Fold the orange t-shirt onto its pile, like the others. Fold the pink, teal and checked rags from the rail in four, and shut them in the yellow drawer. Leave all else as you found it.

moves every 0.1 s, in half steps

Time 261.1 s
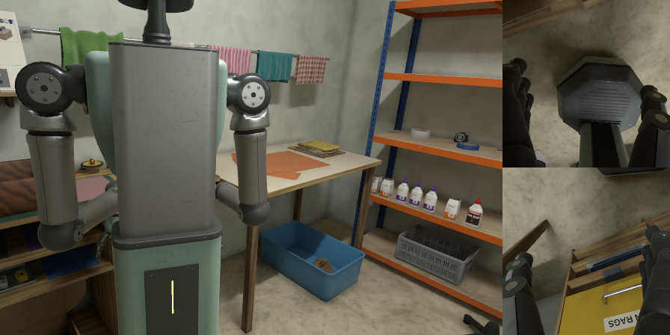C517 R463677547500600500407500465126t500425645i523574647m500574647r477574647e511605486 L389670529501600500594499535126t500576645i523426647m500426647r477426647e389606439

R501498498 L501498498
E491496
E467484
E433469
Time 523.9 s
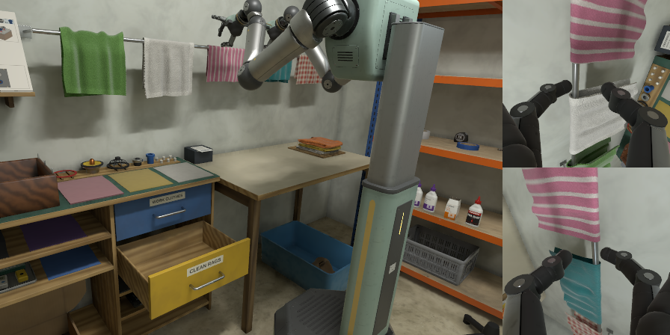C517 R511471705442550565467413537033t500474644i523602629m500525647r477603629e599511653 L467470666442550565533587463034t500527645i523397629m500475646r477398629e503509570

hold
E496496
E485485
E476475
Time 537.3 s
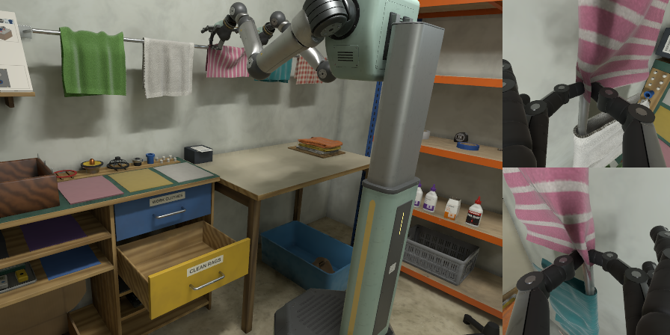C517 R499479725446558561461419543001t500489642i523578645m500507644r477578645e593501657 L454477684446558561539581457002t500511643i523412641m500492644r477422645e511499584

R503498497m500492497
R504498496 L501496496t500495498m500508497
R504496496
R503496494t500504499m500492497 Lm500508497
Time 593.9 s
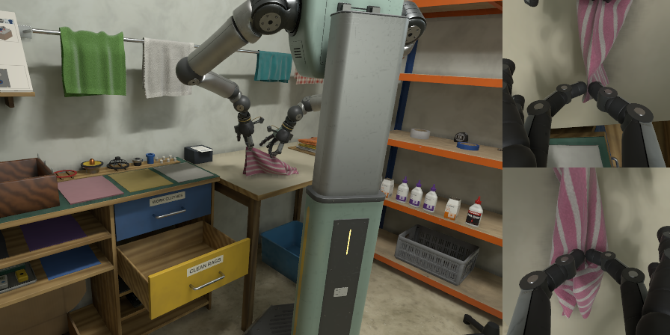C517 R534605658459590512461470587000t500489644i523584642m500506646r477584642e627521611 L505592646519590539539530413000t500511645i523416642m500493645r477416642e449507558

R482518488 L487502493
R488514491 L491500494
R495506495
L500498498
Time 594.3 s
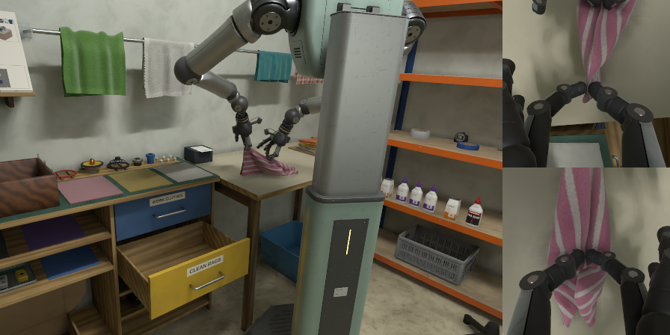C517 R531608657458590512461470587000t500489644i523584642m500506646r477584642e623521610 L503592645519590539539530413000t500511645i523416642m500493645r477416642e448506557

hold
hold
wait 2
L505498497
R504498499 L507496497
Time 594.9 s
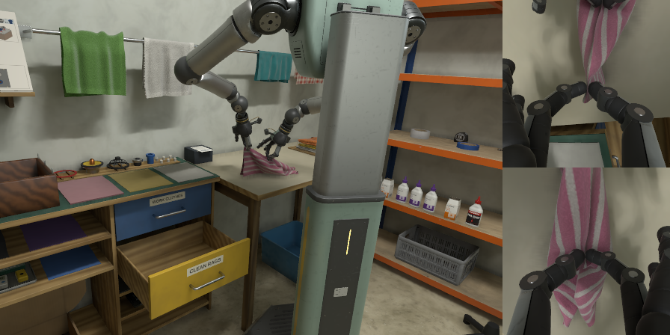C517 R531608657458590512461470587000t500489644i523584642m500506646r477584642e623521610 L503593645519590539539530413000t500511645i523416642m500493645r477416642e448506557

R506498499
R504498499498500500500 L504498499
hold
hold
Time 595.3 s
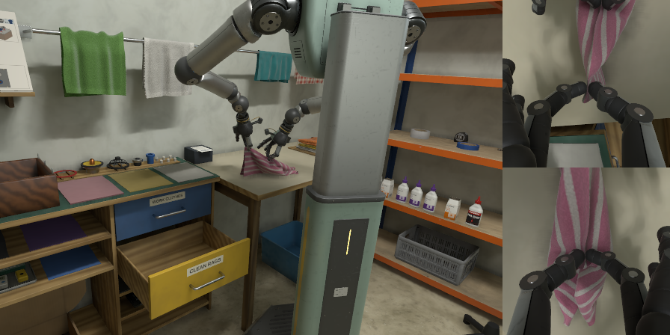C517 R531608657459590511461471587000t500489644i523584642m500506646r477584642e623521610 L504592645519590539539530413000t500511645i523416642m500493645r477416642e448506557

hold
hold
hold
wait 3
R502502498 L498512498
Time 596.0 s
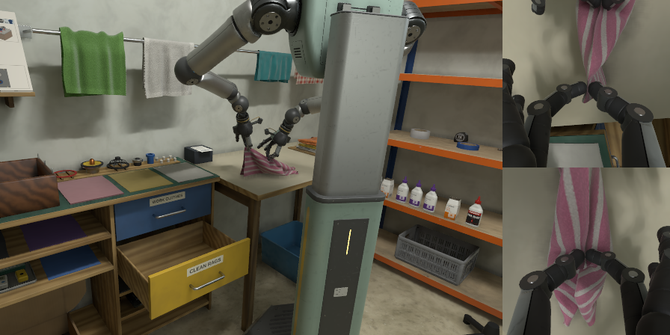C517 R531608657459590511461471587000t500489644i523584642m500506646r477584642e623521610 L504592645519590539539530413000t500511645i523416642m500493645r477416642e448506557

R502508498 L497528497498500500500
R503516497498502500500 L497542495496500499500
R502518498 L495550497
R500520498496500499500 L493554496498500500500
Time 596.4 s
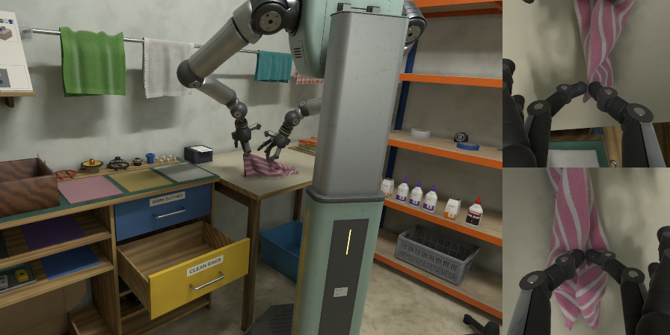C517 R532611657459591511462472588000t500489644i523584642m500506646r477584642e621522610 L503601645519591537539528412000t500511645i523416642m500493645r477416642e450509557

R500520498 L495554495498500500500e518514512
R500516498498500500500 L495548495498500500500e517512514
R502516498498500500500 L495544497498500502500
R502512498498500500500 L497536495498500502500
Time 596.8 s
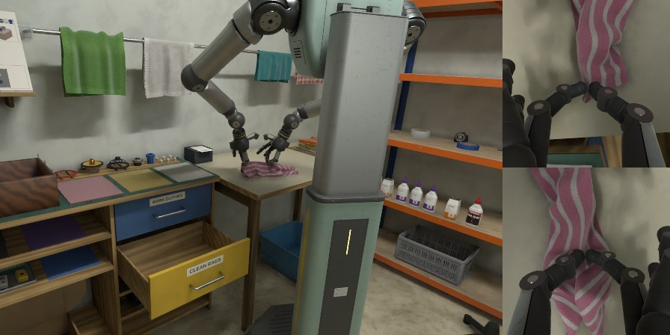C517 R531616657460591509461474588000t500489644i523584642m500506646r477584642e617521610 L501613644519592535539526411000t500511645i523416642m500493645r477416642e454512559

R502508498 L498526498498500500500
R502502498 L500512498
hold
hold
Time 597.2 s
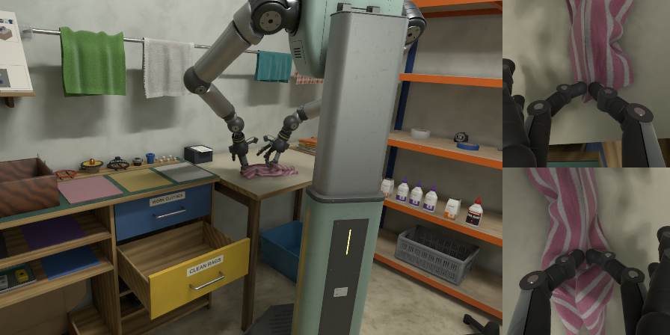C517 R531617657460591508461475589000t500489644i523584642m500506646r477584642e616521609 L501616644520592534539525411000t500511645i523416642m500493645r477416642e455514559

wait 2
Rt500503499i500503498m500496498r500504498 Li500497498m500503499r500496498
R502496498t500499500i500511493m500502500r500510494 L502496498t500500499i500489493m500498500r500489493
Ri500516488m500504500r500513491 Lt500501500i500485490m500496501r500487491
R502496498498500500500t500495501i500513491m500508501r500513491 L502496498t500506500i500485489m500492501r500487491
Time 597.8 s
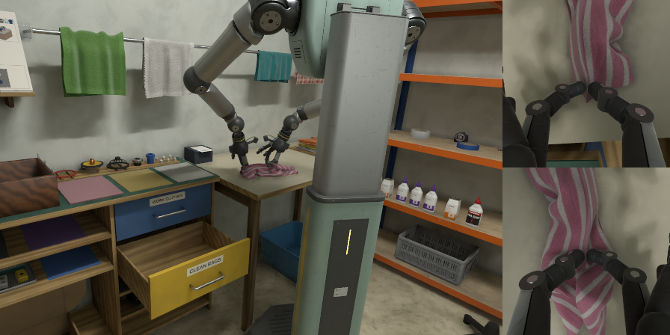C517 R531617657460591508461475589003t500489644i523596634m500509646r477594635e616521610 L501616644520592534539525411003t500512644i523404635m500491646r477405635e455514559

Rt500498501i500509493m500504501r500509493 L502496498t500503501m500495501r500490492
R502496498t500495500m500505500r500506495 Lt500505500m500494500
R503496497t500493500i500502498m500506500 L502496498t500506500m500494500
Rt500493500m500506500 Lt500506500
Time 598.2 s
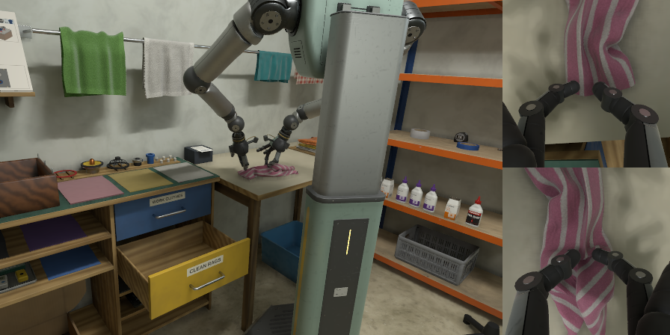C517 R531617657460591508461476589015t500483645i523602630m500516646r477602629e616521610 L501616644520592534539525411017t500518645i523398629m500484646r477398629e455514559

hold
Ri500502498
Ri500503497 Lm500499500
R502494498t500499500m500502500 L502494498t500502500m500498500
R508476500502500498500t500498500 L502478498
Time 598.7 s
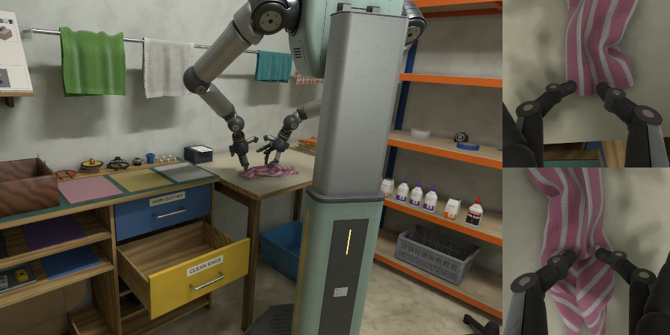C517 R531616657460591507461476589022t500479645i523600631m500519647r477602629e616521610 L501616644520592534539525411022t500521645i523398629m500481647r477397629e455514559

R514454501t500499500 L504458501498498500500m500498500
R524436503503502497500t500497500m500503500 L507440504496498501500t500503500m500497500
R530430505501502496500t500499500m500501500e538484521 L511432505t500502500m500498500
R536436506501502494500t500496500m500504500 L513438505496500501500t500504500m500496500
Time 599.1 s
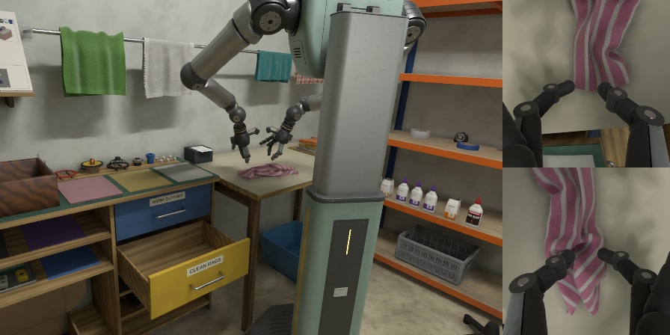C517 R535606658462592509461475589026t500478645i523600631m500521647r477602629e625520612 L502606644519593533540523411027t500523645i523398629m500479647r477397629e452510559

R541444509501502494500t500499500m500501500 L517448506t500502500m500499500
R549452509497504493500t500496500m500503500 L526454512498498502500t500503500m500497500
R557456511495504493500t500499500m500501500 L535460516m500499500
R565460510497504493500t500497500m500503500 L544462522t500502500m500498500e521492542
